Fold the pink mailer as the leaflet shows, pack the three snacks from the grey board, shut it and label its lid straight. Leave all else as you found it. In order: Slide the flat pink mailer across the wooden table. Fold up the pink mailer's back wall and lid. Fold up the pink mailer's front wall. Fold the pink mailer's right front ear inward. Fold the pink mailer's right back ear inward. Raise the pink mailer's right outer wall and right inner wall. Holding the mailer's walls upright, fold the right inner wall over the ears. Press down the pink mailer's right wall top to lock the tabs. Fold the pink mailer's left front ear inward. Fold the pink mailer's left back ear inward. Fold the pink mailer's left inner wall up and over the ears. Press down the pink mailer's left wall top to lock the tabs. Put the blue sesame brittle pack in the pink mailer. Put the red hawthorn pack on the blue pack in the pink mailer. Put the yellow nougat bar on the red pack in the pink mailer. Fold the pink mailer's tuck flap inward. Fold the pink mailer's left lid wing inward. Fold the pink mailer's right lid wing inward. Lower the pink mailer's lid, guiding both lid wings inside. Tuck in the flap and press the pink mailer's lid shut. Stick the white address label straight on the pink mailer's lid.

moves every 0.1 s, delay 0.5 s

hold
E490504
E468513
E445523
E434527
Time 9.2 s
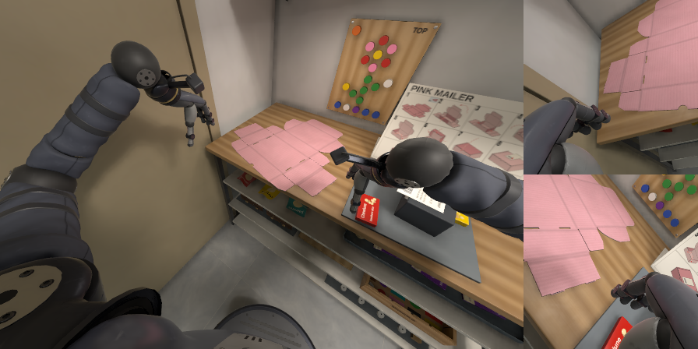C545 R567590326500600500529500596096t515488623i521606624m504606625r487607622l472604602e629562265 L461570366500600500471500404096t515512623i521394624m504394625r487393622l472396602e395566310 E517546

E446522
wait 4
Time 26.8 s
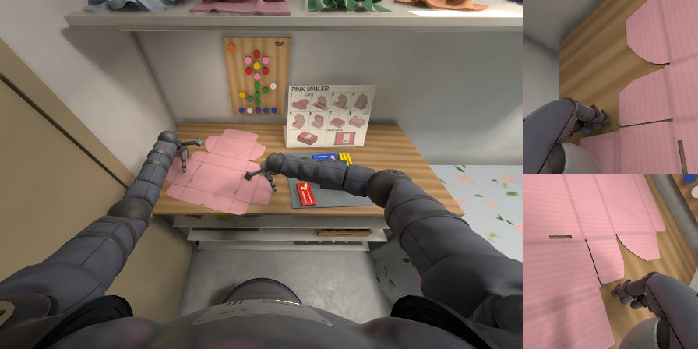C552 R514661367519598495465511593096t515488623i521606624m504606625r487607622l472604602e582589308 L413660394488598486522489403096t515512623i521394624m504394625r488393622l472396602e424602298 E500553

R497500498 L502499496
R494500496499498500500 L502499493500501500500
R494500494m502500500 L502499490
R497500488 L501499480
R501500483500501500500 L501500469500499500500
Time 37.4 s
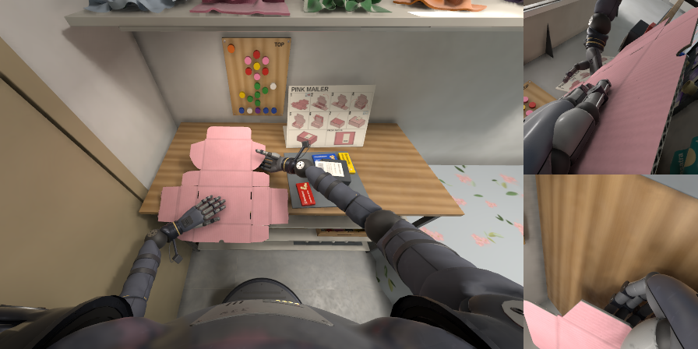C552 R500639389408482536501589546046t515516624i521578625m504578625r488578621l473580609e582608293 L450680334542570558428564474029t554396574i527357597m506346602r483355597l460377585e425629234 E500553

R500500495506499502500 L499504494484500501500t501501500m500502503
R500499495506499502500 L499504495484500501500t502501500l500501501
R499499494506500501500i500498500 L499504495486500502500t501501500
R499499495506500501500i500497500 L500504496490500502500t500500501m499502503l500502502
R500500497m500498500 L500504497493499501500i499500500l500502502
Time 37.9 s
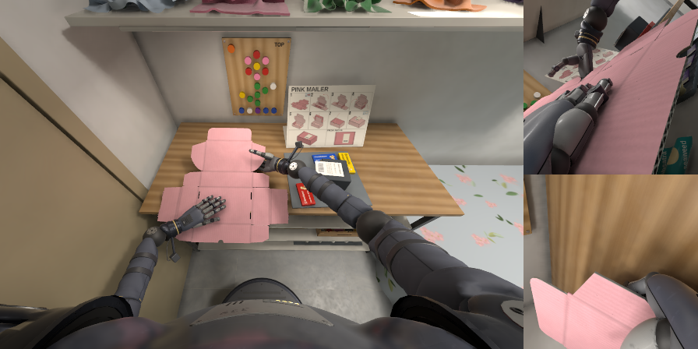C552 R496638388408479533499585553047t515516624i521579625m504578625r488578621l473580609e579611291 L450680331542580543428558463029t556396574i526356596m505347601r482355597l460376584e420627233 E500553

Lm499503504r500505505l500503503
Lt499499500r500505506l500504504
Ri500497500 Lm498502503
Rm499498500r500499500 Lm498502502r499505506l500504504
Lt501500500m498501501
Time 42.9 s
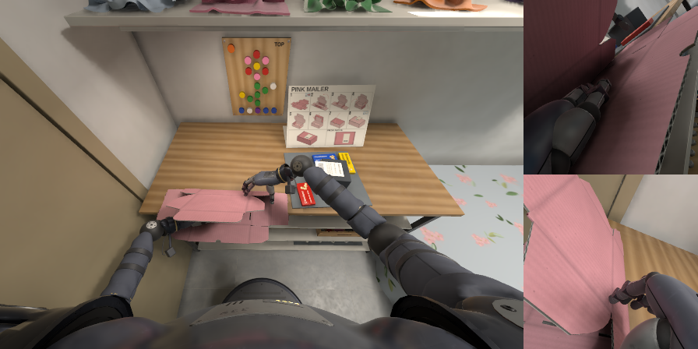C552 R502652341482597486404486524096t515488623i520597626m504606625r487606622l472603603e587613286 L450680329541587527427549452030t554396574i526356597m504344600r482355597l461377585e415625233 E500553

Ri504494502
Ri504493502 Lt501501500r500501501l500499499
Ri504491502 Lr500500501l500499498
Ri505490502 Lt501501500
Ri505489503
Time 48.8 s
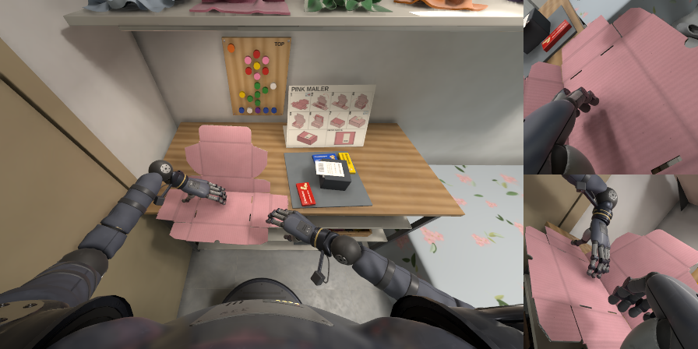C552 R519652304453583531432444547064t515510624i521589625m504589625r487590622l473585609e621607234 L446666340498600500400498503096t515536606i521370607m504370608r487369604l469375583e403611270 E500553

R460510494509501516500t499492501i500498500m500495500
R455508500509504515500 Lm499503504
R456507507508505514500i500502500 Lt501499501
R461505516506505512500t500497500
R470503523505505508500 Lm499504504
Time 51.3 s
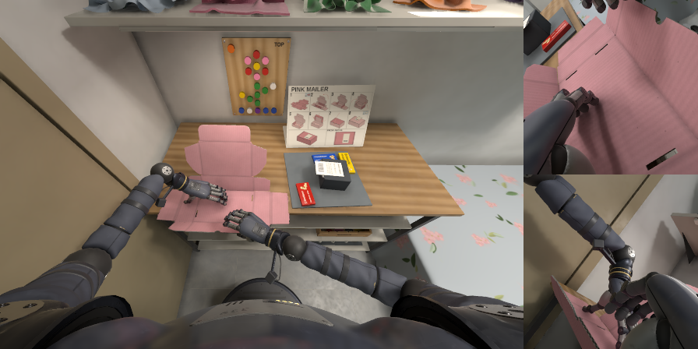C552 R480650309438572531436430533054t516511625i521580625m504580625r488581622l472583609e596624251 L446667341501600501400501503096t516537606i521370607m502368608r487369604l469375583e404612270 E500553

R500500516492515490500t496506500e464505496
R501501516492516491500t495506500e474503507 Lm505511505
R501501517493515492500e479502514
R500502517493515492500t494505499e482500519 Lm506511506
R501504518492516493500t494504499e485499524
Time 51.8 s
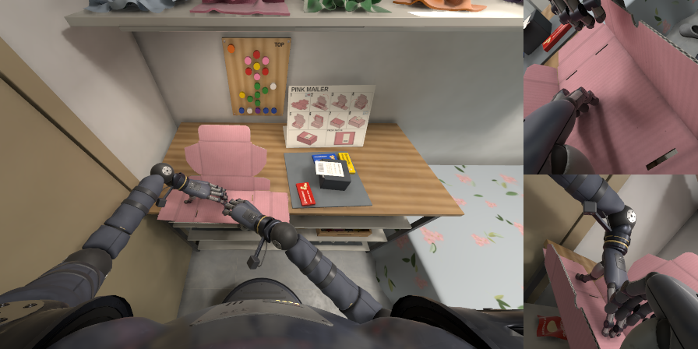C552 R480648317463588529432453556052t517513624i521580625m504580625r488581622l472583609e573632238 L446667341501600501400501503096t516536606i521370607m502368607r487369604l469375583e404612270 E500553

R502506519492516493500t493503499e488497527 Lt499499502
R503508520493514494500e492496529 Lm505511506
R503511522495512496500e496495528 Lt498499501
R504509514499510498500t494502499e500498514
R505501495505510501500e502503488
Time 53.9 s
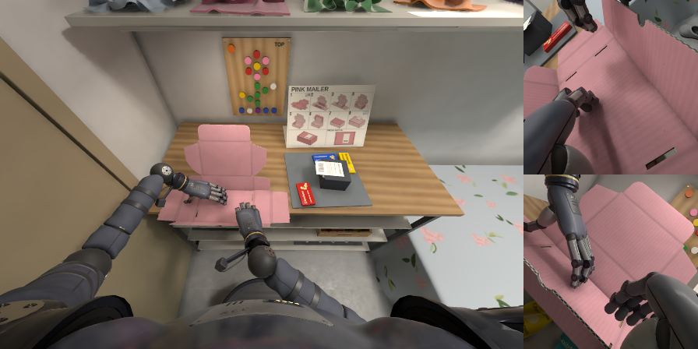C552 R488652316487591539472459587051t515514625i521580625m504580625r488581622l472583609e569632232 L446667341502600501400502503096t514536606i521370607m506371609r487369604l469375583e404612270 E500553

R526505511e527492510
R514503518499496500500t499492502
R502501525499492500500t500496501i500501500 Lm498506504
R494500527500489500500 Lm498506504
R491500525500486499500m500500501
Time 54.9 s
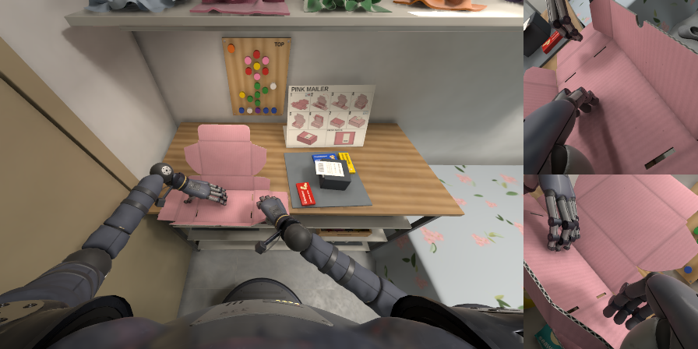C552 R507658328483594530453466582044t515516625i521575626m504575625r488575622l472578609e594625252 L446667341502600501400502504096t515536606i521370607m505371609r487369604l469375583e404612270 E500553

R479500507499481501500 Lm497504503
R477499503500482500500 Lt500499500
R474499498500484500500
R473499493499486500500t500501500 Lt501499499
R474499491499487499500
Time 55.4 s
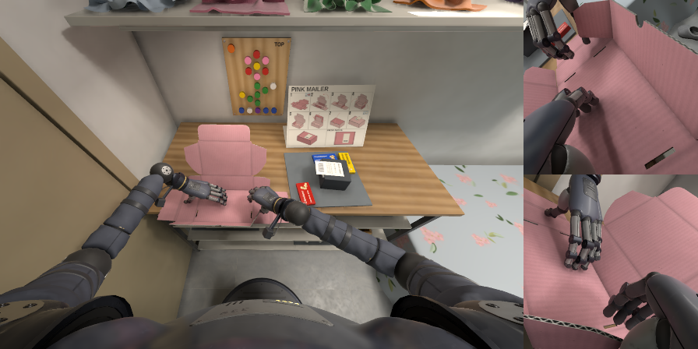C552 R498657335475594522428466561042t515518625i521575626m504575626r488575622l472578609e599614275 L446666341501600501400501504096t515536607i521370607m505371609r487369604l469375583e404612270 E500553

R477499487499487498500e485481526
R480500484498488497500t501500500e485483522 Lt501500500
R484500484498490496500e486487518 Lm497504503
R488500485498492495500
R494500490498495496500 Lt501501500
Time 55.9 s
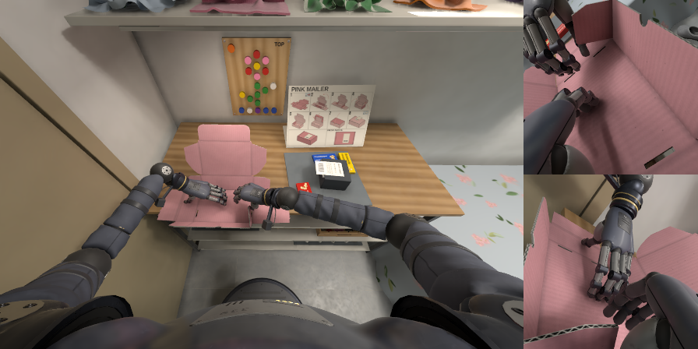C552 R485656334469594514413466537040t514520624i521575626m504575626r488575622l472578609e593604293 L446667341501600501400501504096t515536606i521370607m504370608r487369604l469375583e404612270 E500553

R498500496499498498500 Lm497503504
hold
Lt501501499
R499500501t503501501
R500499502t502503501i500495500m500496500r500496500l500497500
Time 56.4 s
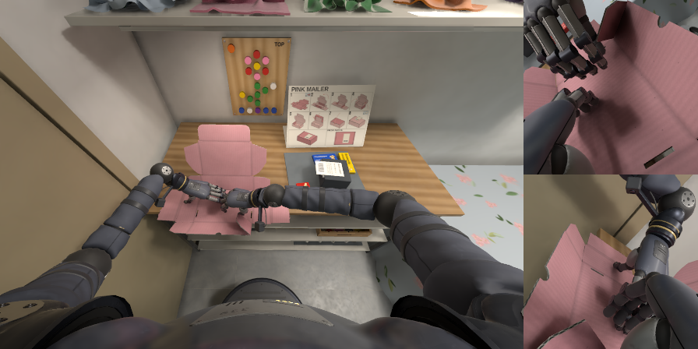C552 R477656326474596506406474520042t514518624i521575626m504575626r488575622l472578609e587597301 L446667341502600501400502504096t515536606i521370607m504370608r487369604l469375583e404612270 E500553

R505493508500505503500t502511501i500494500m500494500r500494500l500489500
R511485514501509506500t501508500i500494500l500490500
R515474514502510505500t501507500i500494500m500494500r500494500l500495500
R515465510501509503500t501504499i500497500m500498500r500495500l500498500 Lm497504503
R518467508500511502500t501513497i500493499m500497499
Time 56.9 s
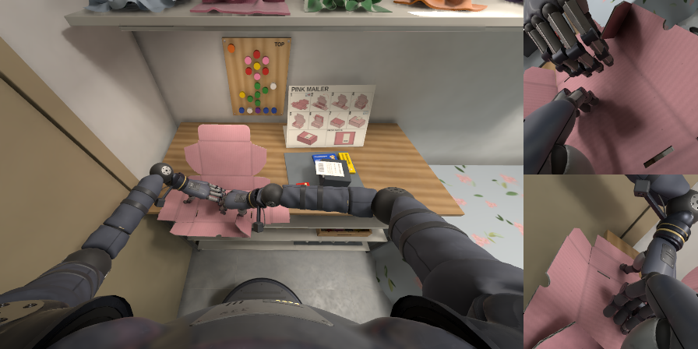C552 R476656325475597505405475519042t514518624i521575626m504575626r488575622l472578609e587597302 L446667341502600501400502504096t516537605i521370607m504369608r487369604l469375583e404612270 E500553

R523475507499514501500t502522493i500489497m500495498
R527487506499517499500t500499500i500499500m500498500
R528497505498518498500t499492502 Lt499500500
R528503504498518498500
R529504504498518498500
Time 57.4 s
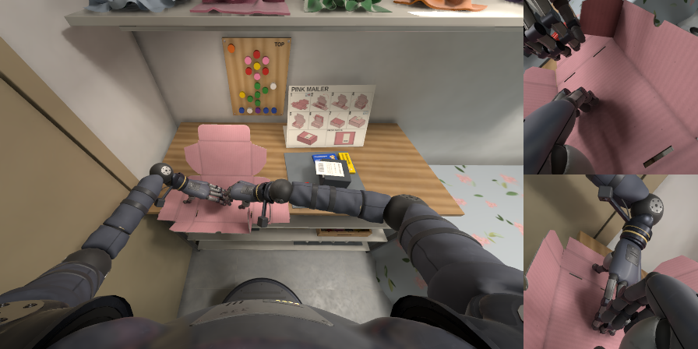C552 R483643331469595511411467533024t515528625i521566626m504567626r488566622l472568609e596599295 L446667341502600501400502504096t515537605i521370607m504369608r487369604l469375583e404612270 E500553

R529504504498518497500
R529504504498518497500
R528504504498518498500 Lm497504503
R528504504497519498500e506505485
R528504504497519497500e505503488
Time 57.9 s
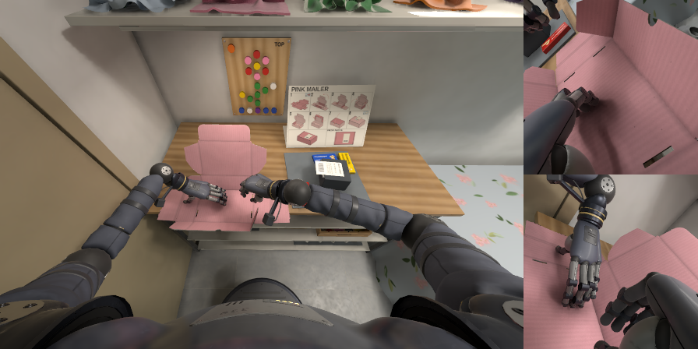C552 R498639333476595518426470560020t515530624i521564626m504565625r488565622l472567609e604605283 L446667341502600501400502504096t515537605i521370607m504369608r487369604l469375583e404612270 E500553

R528504504498518497500e504504489
R525508508497518497500
R521513512496518498500
R513522520495517498500 Lm497504504
R506529527493517498500
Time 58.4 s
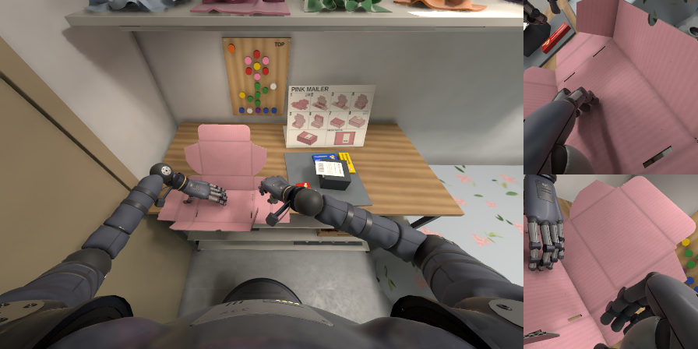C552 R514640335486597520450476583020t515529624i521565626m504565625r488565622l472567609e607609274 L446667341502600501400502504096t515537605i521370607m504369608r487369604l469375583e404612270 E500553

R502532530492516498500
R501531531493515498500
R497522532496510499500
R492512532498505500500e478498519 Lm498505504
R487506524499501500500
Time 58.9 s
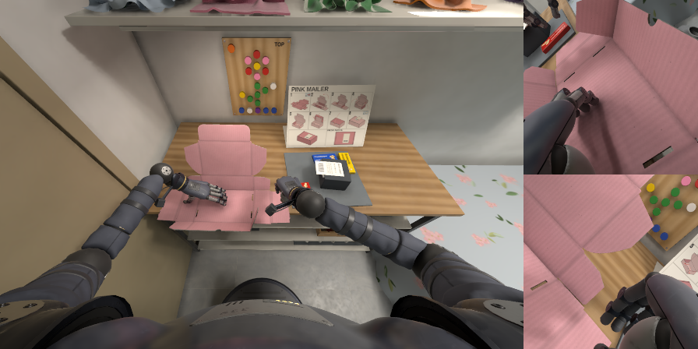C552 R525648341496599516479484596020t515529624i521565626m504565625r488565622l472567609e602614273 L446667341502600501400502504096t515537605i521370607m504369608r487369604l469375583e404612270 E500553

R482505514499500500500
R479504505498500499500
R479503501498500499500 Lt500499500
R486503500
hold
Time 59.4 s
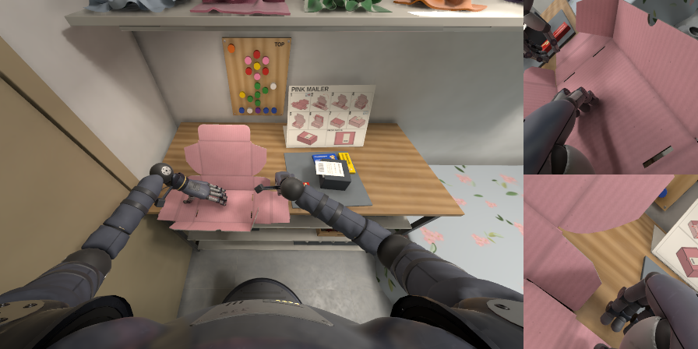C552 R523659357500600507498493600020t515529624i521565626m504565625r488565622l472567609e588615281 L446667341502600501400502504096t515537605i521370607m504369608r487369604l469375583e404612270 E500553

hold
hold
hold
Lt500500499
R500501501
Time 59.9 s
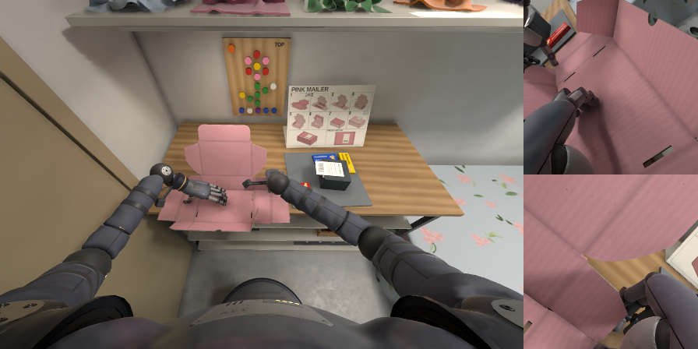C552 R515661359501600504497496600021t515529624i521565626m504565625r488565622l472567609e581616284 L446667341502600501400502504096t515537605i521370607m504369608r487369604l469375583e404612270 E500553

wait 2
R498500490501499501500i500500499
R496500478503498501500 Lm497506505
R495500472505497500500 Lt501501499
R493499472506496500500i500499500
R489498474507494500500e508505486
R485497477508494501500e506505489
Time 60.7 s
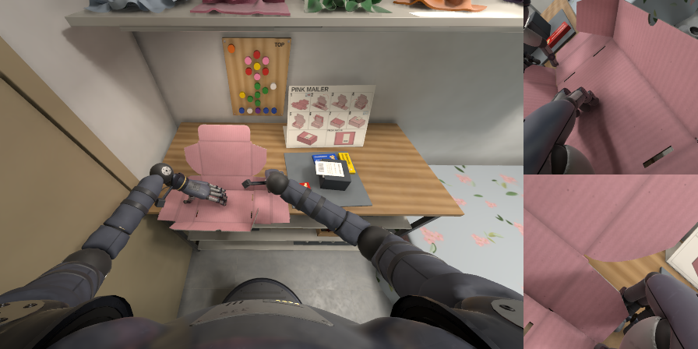C552 R514661357500600505497495600021t515529624i521565625m504565625r488565622l472567609e581617283 L446667341502600501400502504096t514537605i521370607m504369608r487369604l469375583e404612270 E500553

R480497482508493501500
R476497487508493501500
R474498495506497501500 Lm497505504
R473499503504502501500i501499501
R472500506503504500500
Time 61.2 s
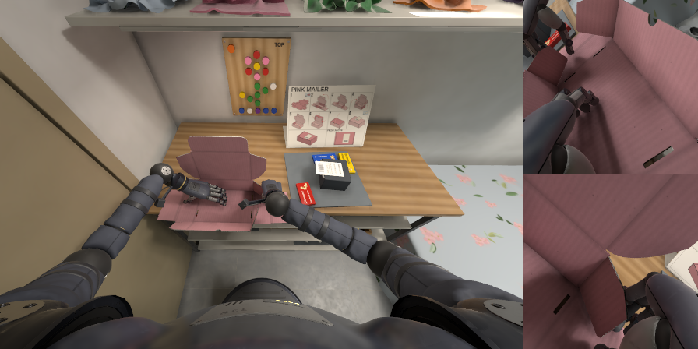C552 R509659343498599517489483598021t515529624i521565625m504565625r488565622l472567609e586620275 L446667341502600501400502504096t515537605i521370607m504370608r487369604l469375583e404612270 E500553

R473500508504505500500
R476500513506507500500e469501505
R480501516507508501500i500501500 Lm498505503
R485501517508507501500
R490501515507505500500
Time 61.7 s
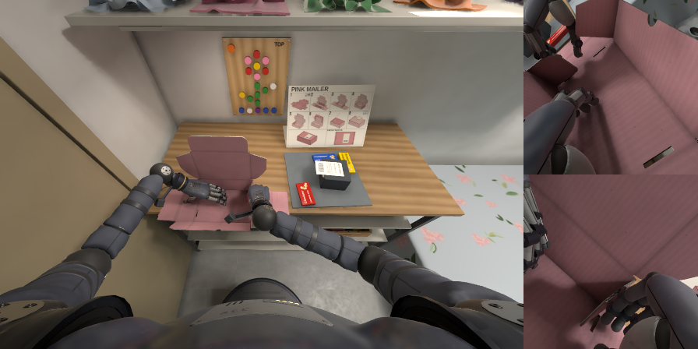C552 R495658341496596527487473595020t515529624i521564626m504565625r488565622l472567609e575624274 L446667341502600501400502504096t515537605i521370607m504370608r487369604l469375583e404612270 E500553

R496500509505503500500i499502500
R499500504
hold
Ri500502500
hold
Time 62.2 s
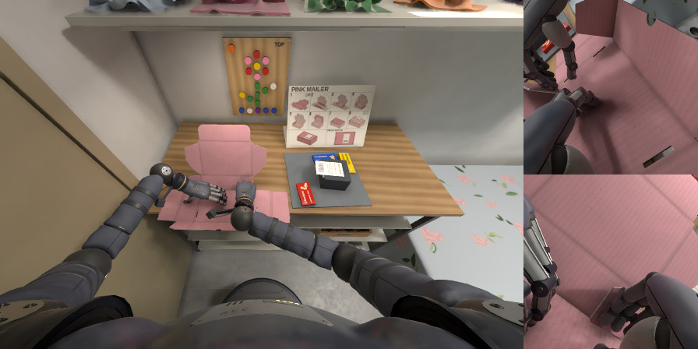C552 R486658349500592539498461592020t515529624i521563626m504565625r488565622l472567609e561624275 L446667341502600501400502504096t515537605i521370607m504369608r487369604l469375583e404612270 E500553

hold
R501492490
R502481481 Lm498505504
R505468482e508501499
R509459487e510498504
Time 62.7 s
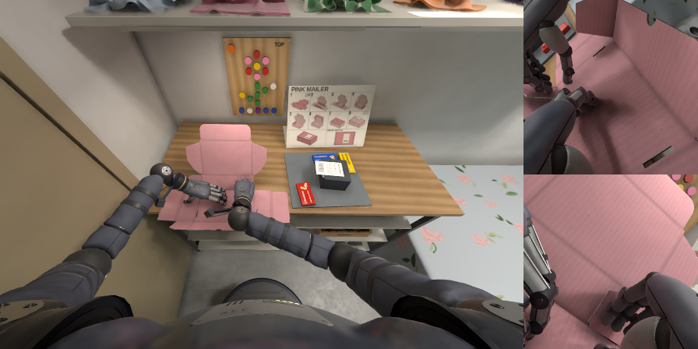C552 R485657350500591541499459591021t515529624i521564625m504565625r488565622l472567609e561624275 L446667341502600501400502504096t515537605i521370607m504370608r487369604l469375583e404612270 E500553

R517462485500497500500i500499500 Lm498506505
R524472480500495500500
R532487473500492500500 Lm497506505
R536498469501490500500
R538504468501490500500e558492480
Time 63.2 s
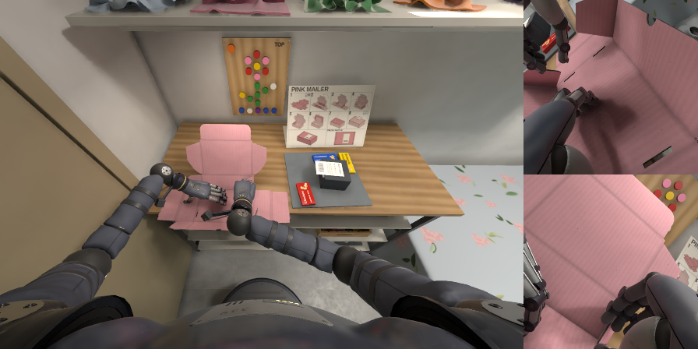C552 R487644342500591541499459591021t515529624i521565625m504565625r488565622l472567609e564624275 L446667341502600501400502504096t515537605i521370607m504369608r487369604l469375583e404612270 E500553

R537504469501490500500
R537505469501489500500
R536506468501490500500 Lt500500499
R531513466503490501500
R525520464506489502500e545472467
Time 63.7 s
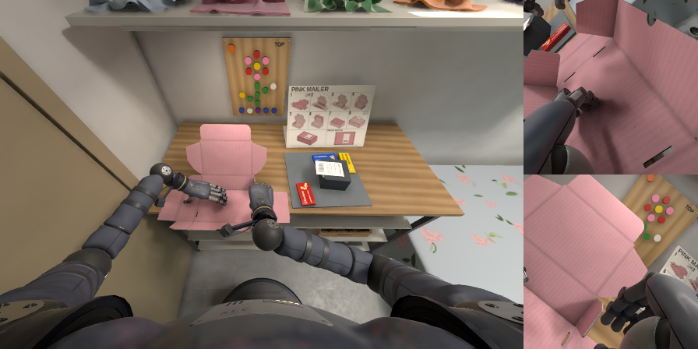C552 R504637327493590542486457589021t515529624i521564625m504565625r488565622l472567609e588623267 L446667341502600501400502504096t515537605i521370607m504370608r487369604l469375583e404612270 E500553

R519526463508489503500e536473467
R514528465508490504500e525479471
R507519478505493503500
R502508493502497501500
hold
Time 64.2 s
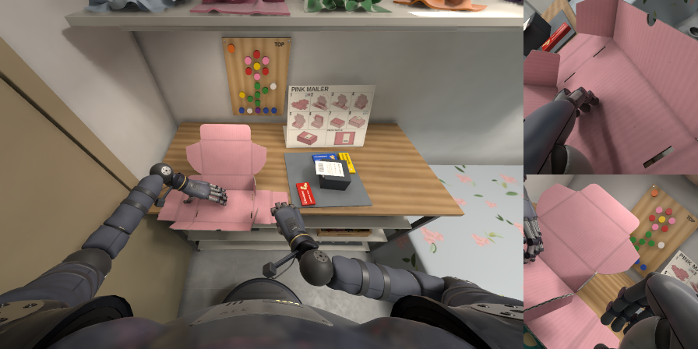C552 R521642308484588545469452582021t515529624i521564625m504565625r488565622l472567609e616611251 L446667341502600501400502504096t514537605i521370607m504370608r487369604l469375583e404612270 E500553

Lt501501499
hold
Lm498506504
R500499502
hold
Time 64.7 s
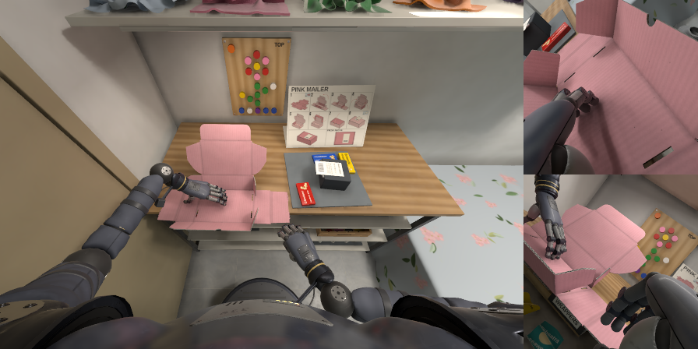C552 R524650298476583550463444574021t515529624i521564625m504565625r488565622l472567609e623605242 L446667341502600501400502504096t514537605i521370607m504370608r487369604l469375583e404612270 E500553

R500500502
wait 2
Lm498505503
Rt500491500i500509500m500508500r500508500l500508500
Rt500483500i500517500m500517500r500517500l500515500
Rt500476500i500524500m500524500r500524500l499522499
Rt500473500i500526500m500526500r500521501l499523496
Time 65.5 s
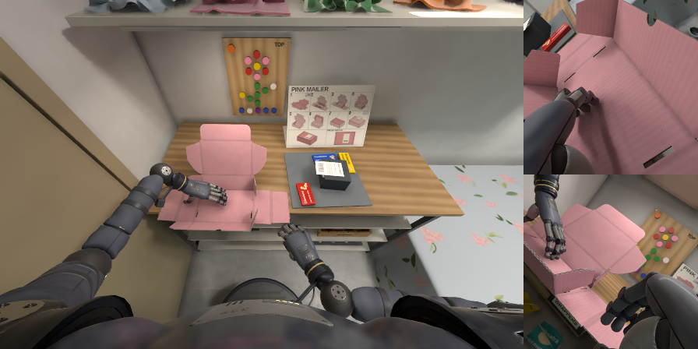C552 R524650299476583550463444574021t515529624i521564625m504565625r488565622l472567609e623605243 L446667341502600501400502504096t515537605i521370607m504370608r487369604l469375583e404612270 E500553

Rt500473498i500526498m500523500r500525500l500522493
Rt501473493i500526493m500527494r500522496l501518491 Lm498505505
Rt501478492i500525488m500523491r500527489l500522485
Rt501477486i500521486m500524485r500528482l499520483
Rt499482487i500513491
Ri500510492m500511492
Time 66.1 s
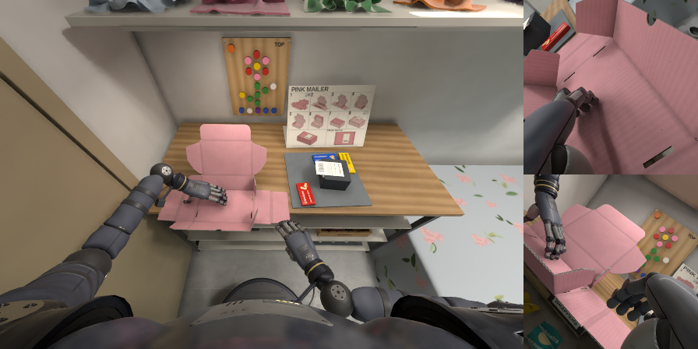C552 R524650299476583550463444574084t515497625i521597626m504596626r487594623l471596606e623605243 L446667341502600501400502504096t515537605i521370607m504370607r487369604l469375583e404612270 E500553

Rt499494494m500506496l499504495 Lm497505504
Rt500498497l499504495
R500504501501500500500
R501522500505500503500
R501543497509500505500
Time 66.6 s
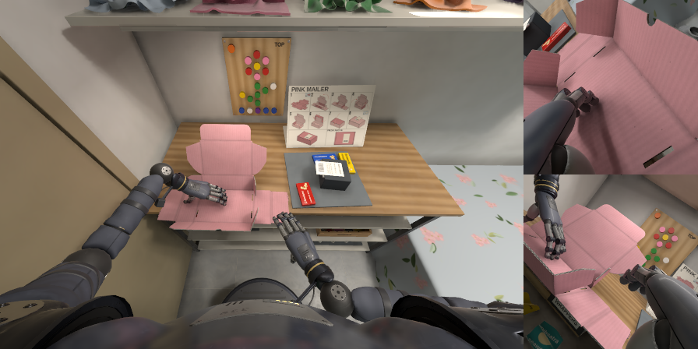C552 R524650299476583550463444574096t515466609i521626610m504627611r487630605l471621588e623605243 L446667341502600501400502504096t515537605i521370607m504369608r487369604l469375583e404612270 E500553

R501553495512500506500e481519492
R501553495512500506500e477522499
R499550499509500505500
R498547503505500503500
R498541509
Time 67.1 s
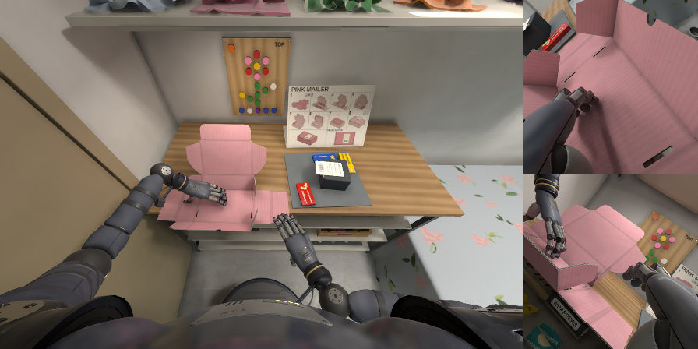C552 R525659298473578556466437570096t515464606i521629607m504630609r487631604l470624584e621608240 L446667341502600501400502504096t515537605i521370607m504369608r487369604l469375583e404612270 E500553

R498535515500500500500
R500520524 Lt501500500
R502505530
R503493529
R503486524 Lm498506504
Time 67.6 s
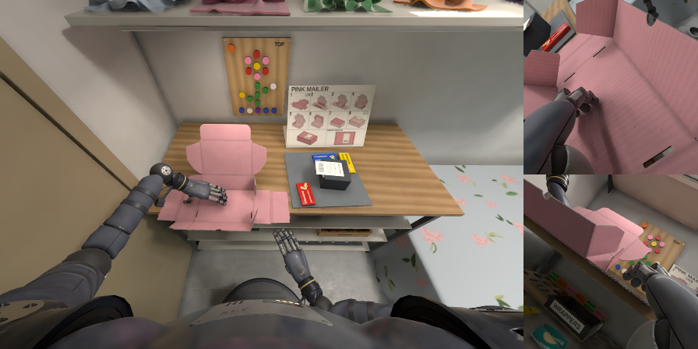C552 R524684299467567567471425560096t515464606i521629607m504630609r487631604l470624584e607619241 L446667341502600501400502504096t515537605i521370607m504369608r487369604l469375583e404612270 E500553

R504478515
R504472508m500501499
R501469506498499499500
R500468509495498498500
R499468512494498497500
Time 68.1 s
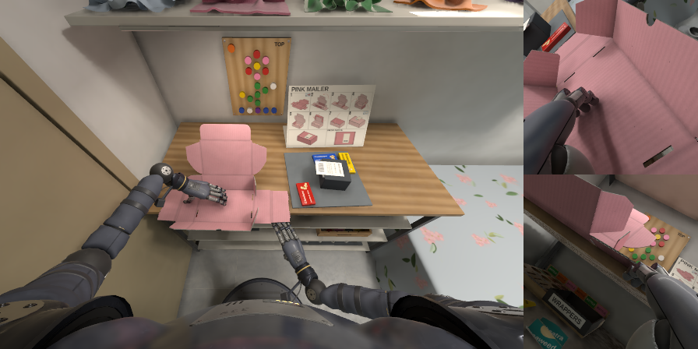C552 R524686311467567567471426560096t515464606i521629607m504630609r487631604l470624584e605620247 L446667341502600501400502504096t515537605i521370607m504369608r487369604l469375583e404612270 E500553

R497469512493498496500e515486507
R492468510490498495500i501502499e511488511
R487467507487499493500e507490516
R484468505485499492500i501502498e502491525 Lt499500500
R483470505484498491500
